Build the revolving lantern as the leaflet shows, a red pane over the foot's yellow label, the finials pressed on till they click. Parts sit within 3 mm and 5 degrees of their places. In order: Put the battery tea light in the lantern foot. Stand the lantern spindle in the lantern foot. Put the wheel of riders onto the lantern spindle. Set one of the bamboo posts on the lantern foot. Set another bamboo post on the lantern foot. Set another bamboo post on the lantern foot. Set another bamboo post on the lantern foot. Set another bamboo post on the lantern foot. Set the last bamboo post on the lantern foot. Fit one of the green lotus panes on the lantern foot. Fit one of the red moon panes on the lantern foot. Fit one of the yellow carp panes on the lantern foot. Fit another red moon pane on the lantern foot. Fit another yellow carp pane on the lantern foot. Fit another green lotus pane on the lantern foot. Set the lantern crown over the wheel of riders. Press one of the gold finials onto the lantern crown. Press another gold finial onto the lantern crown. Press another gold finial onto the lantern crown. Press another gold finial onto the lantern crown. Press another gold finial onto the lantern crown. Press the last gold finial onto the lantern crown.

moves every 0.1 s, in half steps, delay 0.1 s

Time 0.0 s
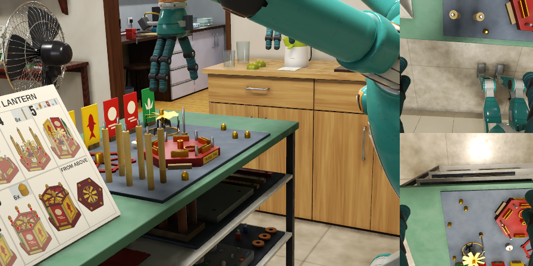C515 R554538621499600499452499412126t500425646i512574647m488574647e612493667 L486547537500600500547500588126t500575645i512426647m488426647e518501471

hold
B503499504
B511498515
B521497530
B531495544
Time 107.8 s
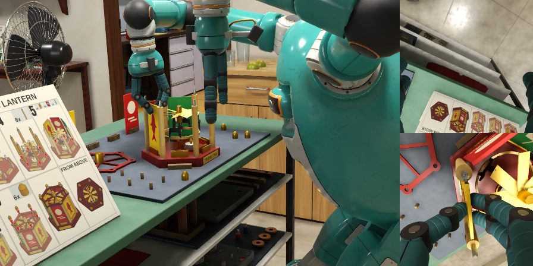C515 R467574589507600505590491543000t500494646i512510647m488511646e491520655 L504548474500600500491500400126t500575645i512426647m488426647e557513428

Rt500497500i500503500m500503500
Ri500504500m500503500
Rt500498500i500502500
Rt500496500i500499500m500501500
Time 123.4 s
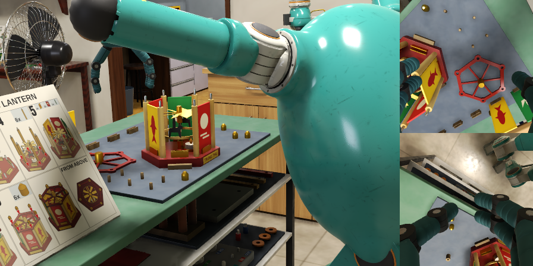C515 R572553636501600495514494401018t500482645i512517646m488517647e640506665 L452553565502600500404502471103t500561646i512441647m488441647e455509492

R589490561504478499500 L426528568502538501500t500494500i500511500m500511500
R589490561504478499500 L426530568500538500500t500493500i500511500m500511500e485490575
R587490558504478501500 L428530569501538498500t500492500i500511500m500511500e488494580
R578492554504480501500 L429528567502538499500t500491500i500512500m500512500e489502582
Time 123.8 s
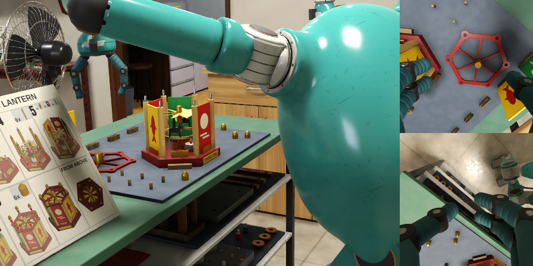C515 R591551649501600498530497405018t500482645i512517646m488517647e663509655 L436560579504600499400504498082t500554646i512455647m488455647e451508508

R567496544502482501500 L429530567500538500500t500491500i500512500m500512500e493508590
R546498530502488501500 L428528569500538500500t500491500i500512500m500512500
R529502521502492501500 L428528569500538500500t500492500i500512500m500512500
R514502510 L435524560500534500500t500489500i500506500m500506500
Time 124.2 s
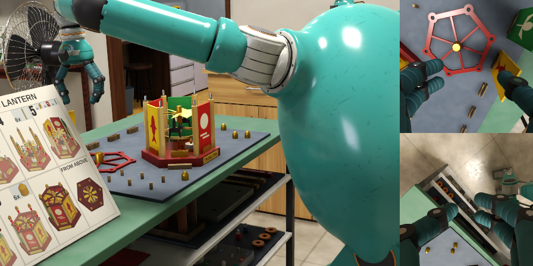C515 R606550658500600499541500409018t500482645i512517646m488517647e676511644 L420566594505600498404506527058t500543646i512468647m488468647e449509528

L446522551500528500500t500488500i500506500m500506500
L460516537502520501500t500488500
L477510523502512501500t500496499i500505499m500505499
Lt500487496i500511497m500511497
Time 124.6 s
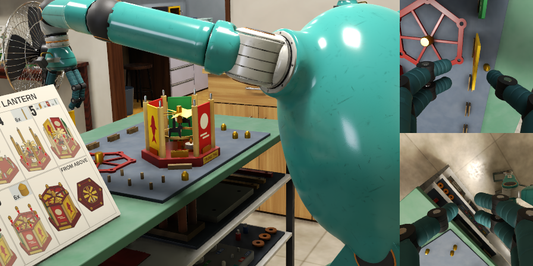C515 R608550660500600500543500410018t500482645i512517646m488517647e678511642 L408571605506600497412507547037t500530646i512476647m488476647e451516548

L497500503499502502500t500496499i500502499m500502499
Lt500489497i500506498m500506498
L499500502t500502501i500494501m500494501
Lt500499501i500501501m500501501
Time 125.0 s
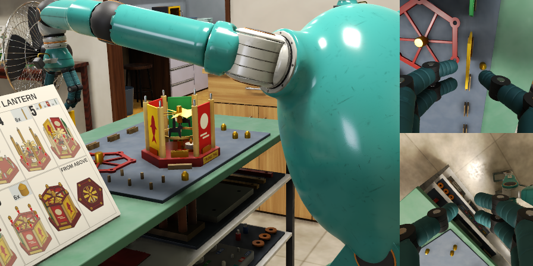C515 R608550660500600500543500410018t500482645i512517646m488517647e678511642 L407571606505600497413506549023t500522644i512482645m488482645e452517551

L500506500500498500500t500500502i500501502m500501502
L500514500t500498501i500503501m500503501
L500526500t500496500i500504500m500504500
L500534500t500496500i500505500m500505500
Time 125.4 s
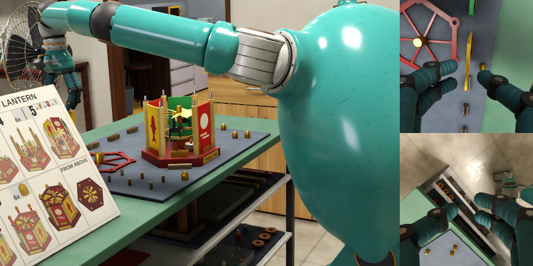C515 R608550660500600500543500410018t500482645i512517646m488517647e678511643 L407573606505600497413506548021t500521645i512483647m488483647e452518551

L500532500t500496500i500505500m500505500
L500526500t500496500i500505500m500505500
L500514500t500496500i500505500m500505500
Lt500496500i500505500m500505500
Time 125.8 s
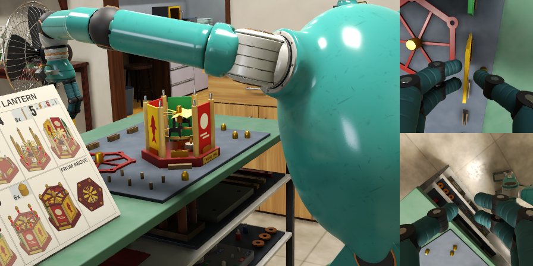C515 R608550660500600500543500410018t500482645i512517646m488517647e678511643 L407579606505600497413506548011t500516645i512488647m488488647e451520551

Lt500496500i500505500m500505500
Lt500496501i500505500m500505500
Lt500496501i500504500m500504500
Lt500498499i500502499m500502499
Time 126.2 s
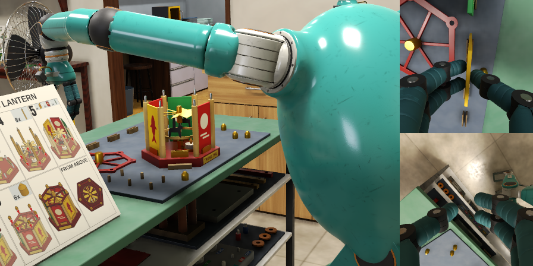C515 R608550660500600500543500410018t500482645i512517646m488517647e678511643 L407580606505600497413506548002t500512646i512493647m488493647e451521550

Lt500494496i500505497m500505497
L500496500t500491495i500508496m500508496
L500488500t500490495m500508496
L500474500i500508497
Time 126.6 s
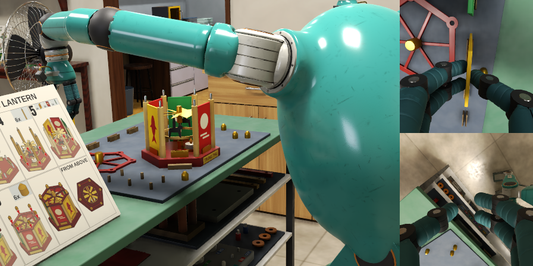C515 R608550660500600500543500410018t500482645i512517646m488517647e678511643 L407579606505600497413506548000t500511645i512494646m488494646e451521550

L500462500t500490496
L503452503500510500500
L510448507500522500500
L525442515500530500500
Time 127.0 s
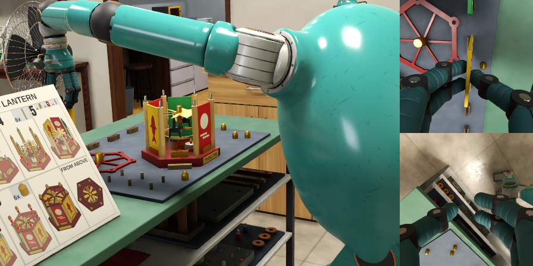C515 R608550660500600500543500410018t500482645i512517646m488517647e678511643 L407570606505600497415506553000t500511645i512494647m488494646e452517551

L539438524500534500500
L553446532500538500500
L562460537498538499500
L568474540498538499500
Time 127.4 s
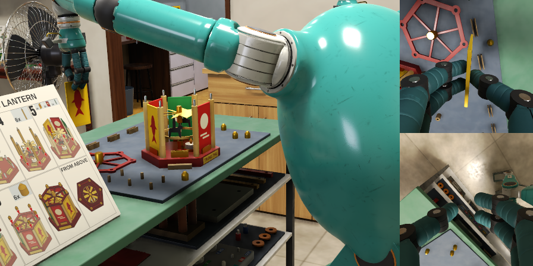C515 R608550660500600500543500410018t500482645i512517646m488517647e678511643 L417558612504600496432506573000t500511645i512494647m488494646e455511553

L569484543500538500500
L573492542500538500500e513482514
L574498538499538498500
L576500534499536498500
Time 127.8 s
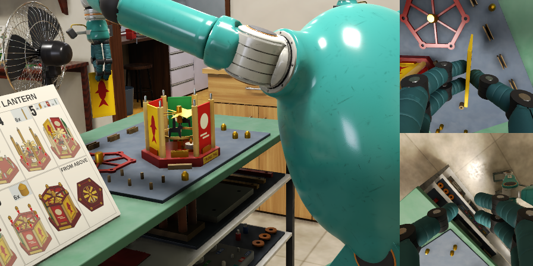C515 R608550660500600500543500410018t500482645i512517646m488517647e678511643 L432555621502600494456506590000t500511645i512494647m488494646e457507556

L578500533501536498500
L578496526500538500500
L581494521500538500500
L582492517498538499500
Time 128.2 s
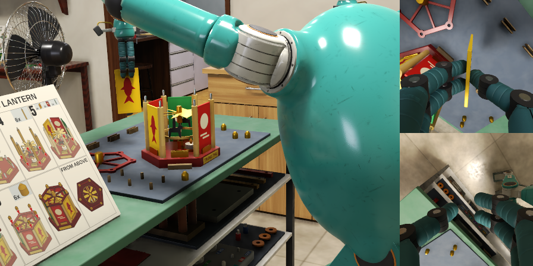C515 R608550660500600500543500410018t500482645i512517646m488517647e678511643 L449555628500600493484507598000t500511645i512494647m488494646e460506559

L582488513498538499500
L581486507501538498500
L582486503501536498500
L582486498498536499500e516480509
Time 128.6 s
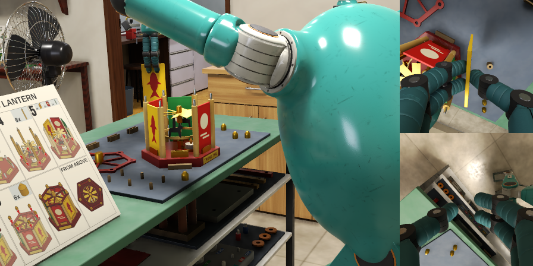C515 R608550660500600500543500410018t500482645i512517646m488517647e678511643 L467552630499600493512507599000t500511645i512494647m488494646e462503561

L582488496498538499500
L584490491500538500500
L583492486500538500500
L579498479498536499500
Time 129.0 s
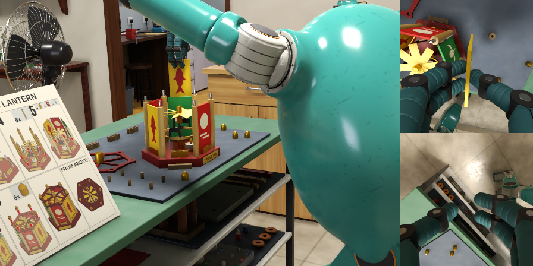C515 R608550660500600500543500410018t500482645i512517646m488517647e678511643 L486550629496600493540508591000t500511645i512494647m488494646e465500563

L577508472499536498500
L567522463499538498500
L557534454498538499500
L537548450500538500500
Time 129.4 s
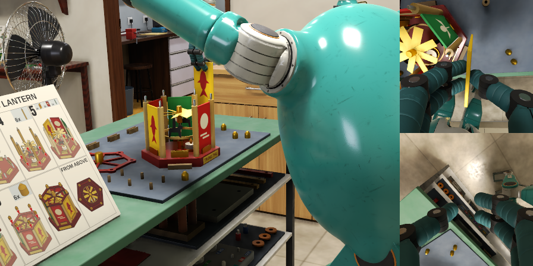C515 R608550660500600500543500410018t500482645i512517646m488517647e678511643 L502553622494600493564509576000t500511645i512494647m488494646e466499563

L519556449500536500500e476516476
L500554456499532498500e474518474
L490546468499526498500
L489532480498518499500
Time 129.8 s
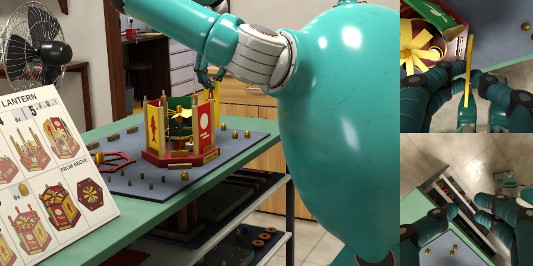C515 R608550660500600500543500410018t500482645i512517646m488517647e678511642 L505564613493600495582509557000t500511645i512494647m488494646e462502559

L491518489500510500500
L495508495500504500500
hold
hold
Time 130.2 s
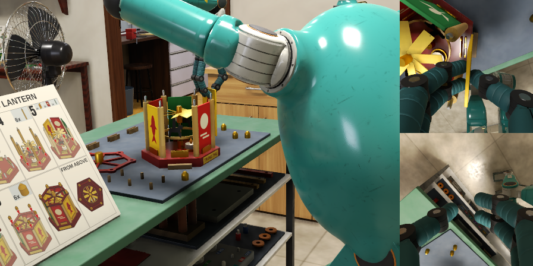C515 R608550660500600500543500410018t500482645i512517646m488517647e678511642 L503568610492600496585509551000t500511645i512494647m488494646e459505557

hold
L491502495502500499500
L484502491505500497500
L480502488504500499500
L482504489
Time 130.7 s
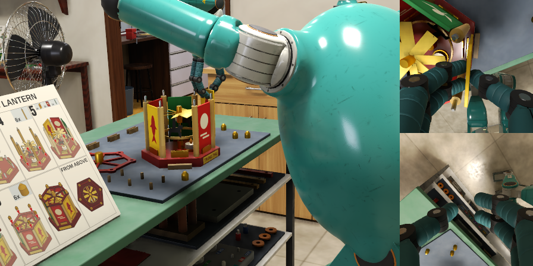C515 R608550660500600500543500410018t500482645i512517646m488517647e678511642 L501568609493600497586507551000t500511645i512494647m488494646e457505554

L490506493
L494508498t500490495i500508496m500506497
L498514499
L500520500
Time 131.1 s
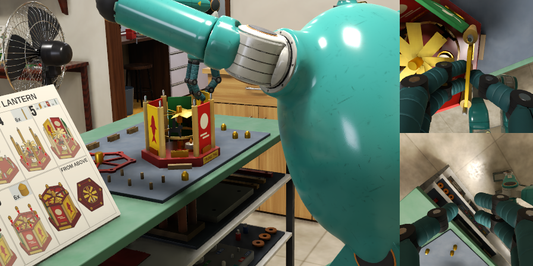C515 R608550660500600500543500410018t500482645i512517646m488517647e678511642 L499569608493600498585507551000t500511645i512494647m488494646e456506552

L500514500
hold
hold
L502508501500492500500t500493497i500506497m500506498
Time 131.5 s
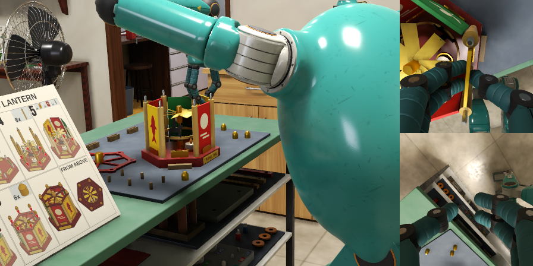C515 R608550660500600500543500410018t500482645i512517646m488517647e678511642 L499572608493600498585507551000t500510645i512494646m488494646e456507552

L504514501500484500500t500498499i500502499m500502499
L502510501500488500500t500501500i500499500m500499500
Lt500502500i500498500m500498500
L500500500t500502500i500498500m500498500
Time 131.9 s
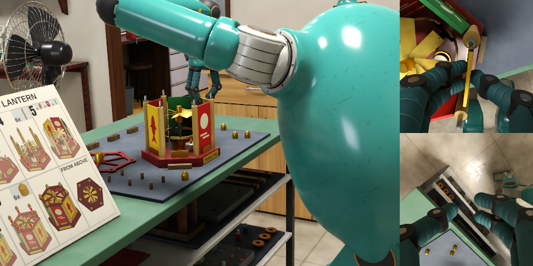C515 R608550660500600500543500410018t500482645i512517646m488517647e678511642 L499574608493600497581507558001t500511645i512494646m488493647e456508553

Li500498500
hold
Lt500499500i500496500m500498500
Lt500502500i500493500m500494500
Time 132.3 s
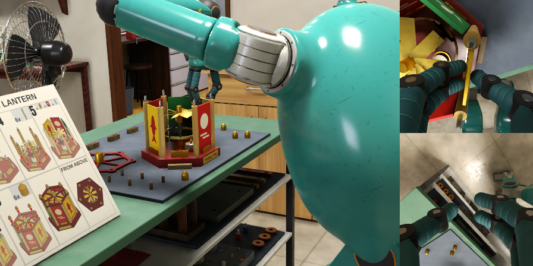C515 R608550660500600500543500410018t500482645i512517646m488517647e678511642 L499574608493600497581507558005t500513645i512492646m488491647e456508553

Lt500511500i500486500m500487500
L500496500m500488500
L500488500
L500480500
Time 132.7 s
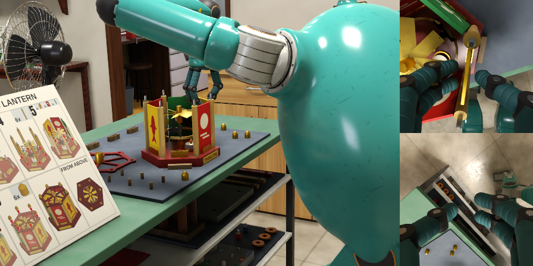C515 R608550660500600500543500410018t500482645i512517646m488517647e678511642 L499574608493600497581507558022t500521645i512481646m488481647e456508553

L500472500
L498466501e505478491
L484456499500506500500t500500501
L468450495500516500500
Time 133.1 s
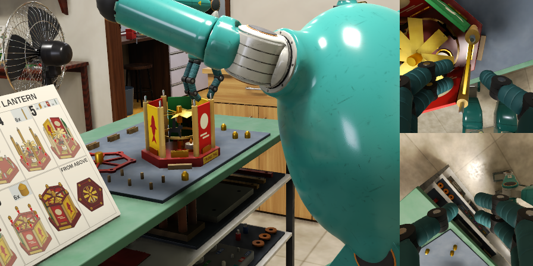C515 R608550660500600500543500410018t500482645i512517646m488517647e678511643 L499568608493600498581507558029t500524645i512477646m488477647e456505552

L443448490500524500500
L418452487498528499500
L403468483498530499500
L397484481500532500500
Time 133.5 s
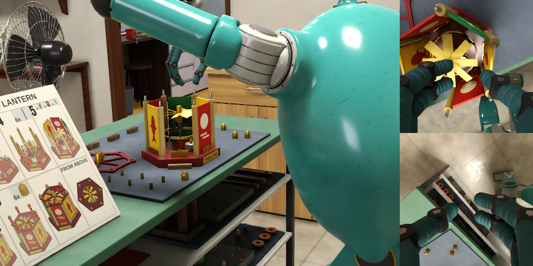C515 R608550660500600500543500410018t500482645i512517646m488517647e678511642 L487557606493600499590507544030t500524646i512477646m488477647e454503543

L393498480500532500500e483514441
L393506480500530500500e488512447
L396512479499530502500
L396516479499532502500
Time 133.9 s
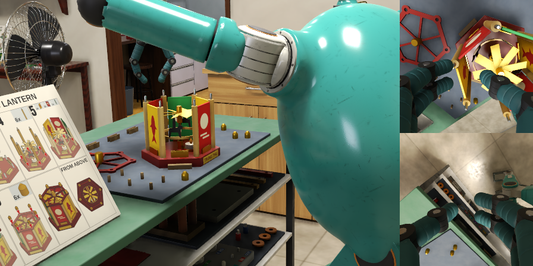C515 R608550660500600500543500410018t500482645i512517646m488517647e678511642 L464555601494600500597506522029t500524646i512477646m488477647e450507530

L396516479500532500500
L398518479500532500500
L396520479499532502500
L396520479499532502500
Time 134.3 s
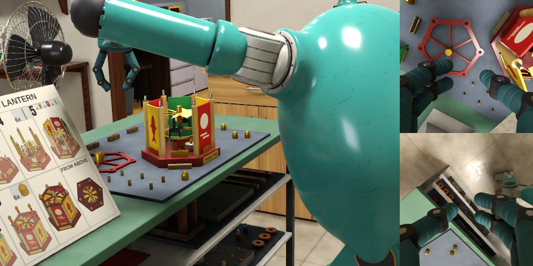C515 R608550660500600500543500410018t500482645i512517646m488517647e678511642 L441559596494600501600506498029t500524646i512477646m488477647e448511522

L396518479498530499500e499506498
L396518479500530500500
L397518481499532502500
L400524478499532502500
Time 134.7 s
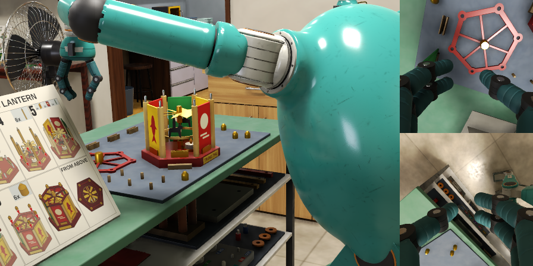C515 R608550660500600500543500410018t500482645i512517646m488517647e678511643 L418563591495600502597505475029t500524646i512477646m488477647e448514521

L412528479499528502500
L429530480499524502500
L454524487499518502500
L471516492499510502500
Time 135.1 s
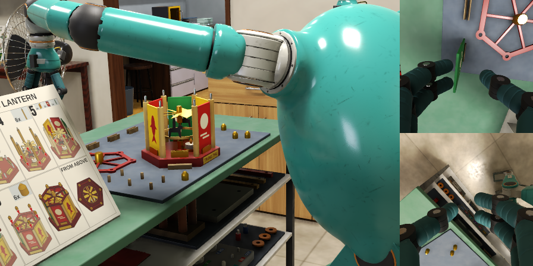C515 R608550660500600500543500410018t500482645i512517646m488517647e678511643 L399569586495600503590505456029t500524646i512477646m488477647e447518526

hold
L496502499
L500500500
hold
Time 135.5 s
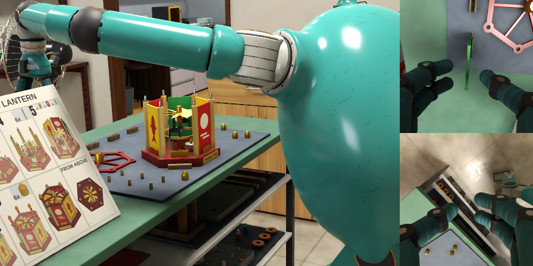C515 R608550660500600500543500410018t500482645i512517646m488517647e678511643 L395571585495600503587506452029t500524646i512477646m488477647e446519527

Lt500495500i500504500m500504500
L500506500502502501500t500494500i500505500m500505500
L501514498t500494500m500505500
L501526496t500494500i500505500m500505500
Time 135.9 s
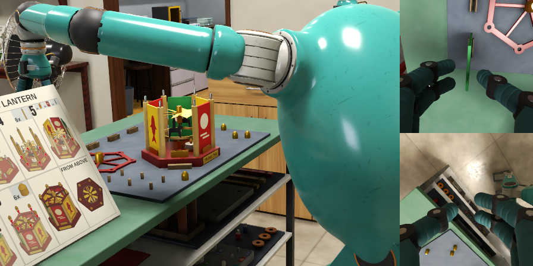C515 R608550660500600500543500410018t500482645i512517646m488517647e678511643 L395572585494600503587506451022t500520646i512480646m488481647e446519527

L501534498t500494500i500505500m500505500
L500532500t500494500i500505500m500505500
L500526500t500494500i500505500m500505500
L500514500t500494500i500505500m500505500
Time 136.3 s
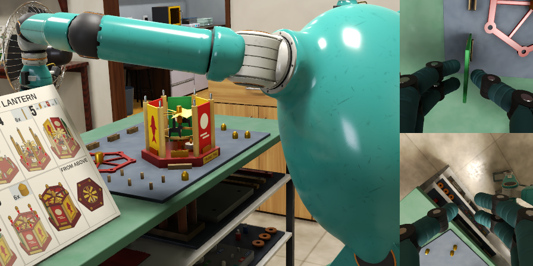C515 R608550660500600500543500410018t500482645i512517646m488517647e678511643 L395579585494600503587506451010t500513646i512486647m488486647e446522525

Lt500494500i500505500m500505500
Lt500495500i500505500m500505500
Lt500499500i500505500m500503500
Lt500495497i500503498m500503498
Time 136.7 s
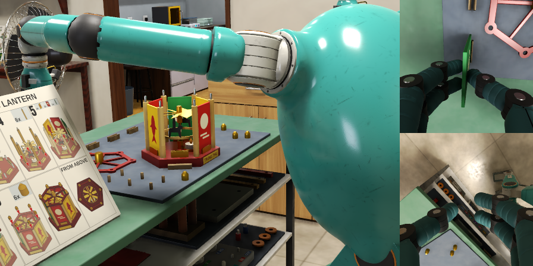C515 R608550660500600500543500410018t500482645i512517646m488517647e678511643 L395580584494600503587506451001t500508647i512490647m488490647e446522525

Lt500491495i500505497m500506497
L500500500t500487493i500507496m500508496
L500494500t500489495
L500486500
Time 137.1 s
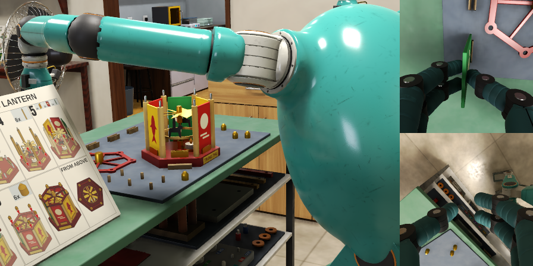C515 R608550660500600500543500410018t500482645i512517646m488517647e678511643 L395580584495600503587506451000t500507645i512490646m488491646e446522525

L500474500
L502464501
L511460497500506500500
L526460491500514500500
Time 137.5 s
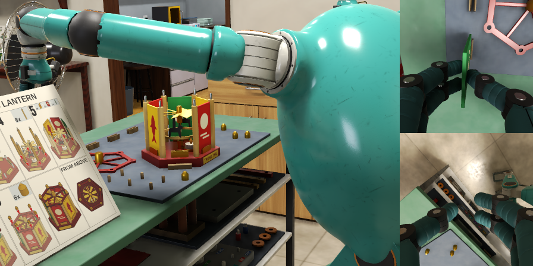C515 R608550660500600500543500410018t500482645i512517646m488517647e678511643 L396574585495600504587506451000t500507645i512490646m488491646e446521525

L547456482500520500500
L569452476500526500500
L582454474500528500500e513472433
L589460471500530500500
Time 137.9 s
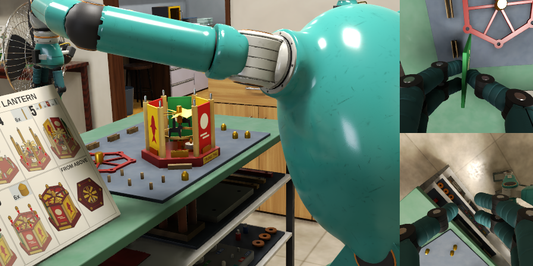C515 R608550660500600500543500410018t500482645i512517646m488517647e678511643 L407564580494600505577507437000t500507645i512490646m488491646e447516516

L593470472500530500500
L596478476501530498500
L598484478501530498500
L599488480501530498500
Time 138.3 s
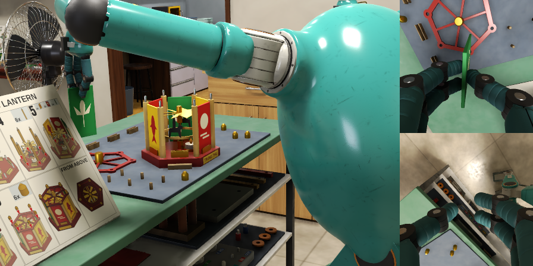C515 R608550660500600500543500410018t500482645i512517646m488517647e678511643 L428558575495600507561508421000t500507645i512490646m488491646e450513502

L601486483501530498500
L600482485499530498500
L600486485499530498500
L599494487501530498500
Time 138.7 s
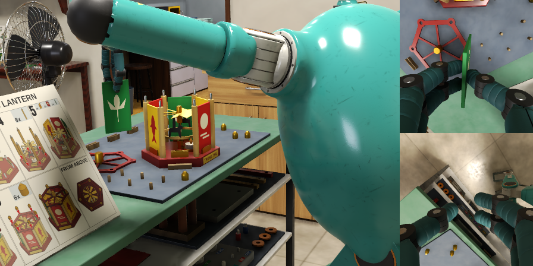C515 R608550660500600500543500410018t500482645i512517646m488517647e678511643 L450554572496600508541508409000t500507645i512490646m488491646e453511495

L601506489501530498500
L600518493501530498500
L588532504501528498500
L575542513501528498500
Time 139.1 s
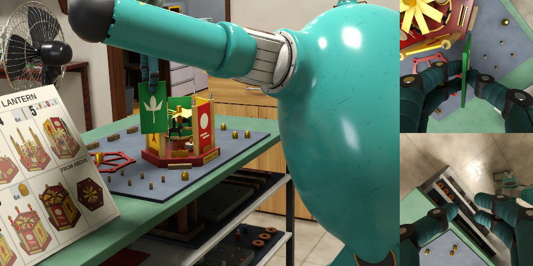C515 R608550660500600500543500410018t500482645i512517646m488517647e678511643 L472556570498600509520509402000t500507645i512490646m488491646e454511493

L558544523501524498500e487496538
L537542525501518498500
L521532523501514498500
L511522513501508498500
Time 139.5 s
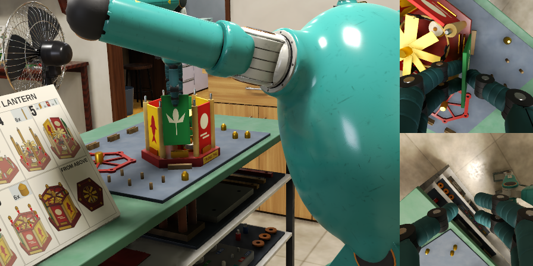C515 R608550660500600500543500410018t500482645i512517646m488517647e678511642 L483566575500600509504509400000t500507645i512490646m488491646e451510501

L504510507
hold
hold
L496502505498502501500
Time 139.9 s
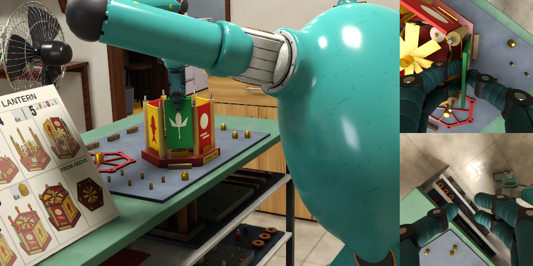C515 R608550660500600500543500410018t500482645i512517646m488517647e678511642 L484568576500600509501509400000t500507645i512490646m488491646e450511504

L495504511498504501500
L498504516
L499504516
L501506513
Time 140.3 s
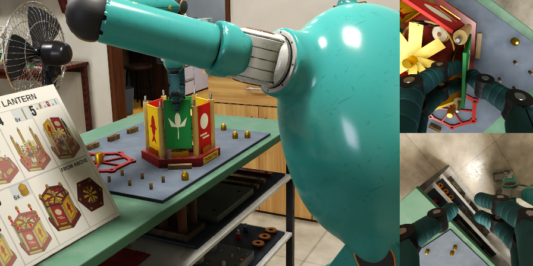C515 R608550660500600500543500410018t500482645i512517646m488517647e678511642 L483569579500600508500508400000t500507645i512490646m488491646e450511507

L500508506
L499514502
L500518500
L500514500
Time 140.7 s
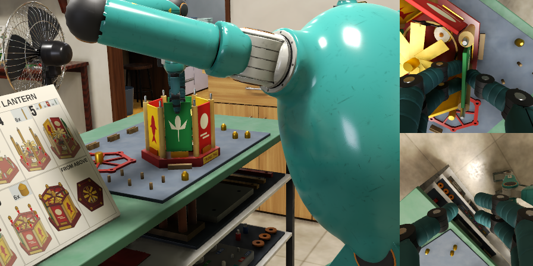C515 R608550660500600500543500410018t500482645i512517646m488517647e678511642 L483571580500600508500508400000t500507645i512490646m488491646e449512509

hold
hold
hold
L499506502498492499500t500495498i500504498m500504498
L501512502498484499500t500499500i500501500m500501500
